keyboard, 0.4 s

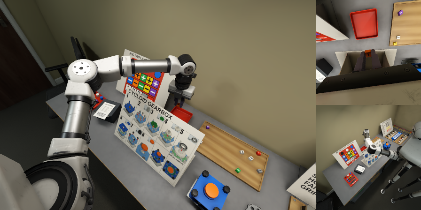R 117 526 487, 1 100 0, 87 -1 -49, 17. Base. Camera 727, 2 74 67, 100 -2 0

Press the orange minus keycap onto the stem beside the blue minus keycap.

> a86 r29 w54 q14 x8
